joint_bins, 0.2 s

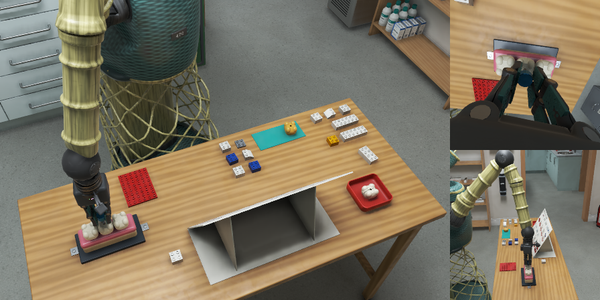R joints 141 11 -32 127 -140 19 -43, 495 -504 144, -1 0 -100, -45 -89 1, 22. Torso joints 641. Base. Camera 1195 -675 1204, -48 42 -77, 65 76 1

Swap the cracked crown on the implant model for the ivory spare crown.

127 130 129 128 129 126 127 26 128 128 128 128
